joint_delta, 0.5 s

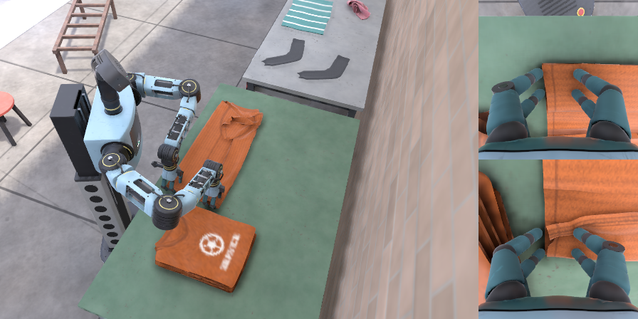R joints 94 51 -110 113 85 -73 -2, 424 -188 22, 0 0 -100, 43 90 0, 44, tips 19 -31 131, 19 30 131, -19 30 131, -19 -30 131. L joints 91 -5 -107 109 85 -74 -1, 247 -94 21, 0 0 -100, 43 90 0, 43, tips 18 30 131, 19 -30 131, -19 -30 131, -19 30 131. Torso joints 644. Base. Camera 402 -1081 1366, 9 64 -76, 100 -9 4

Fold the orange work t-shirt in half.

R494496498494495505500499t501500500i500500500m500500500r500500500 L495497493496494504501501t500500500i500499500m500499501r500501501 B500500500
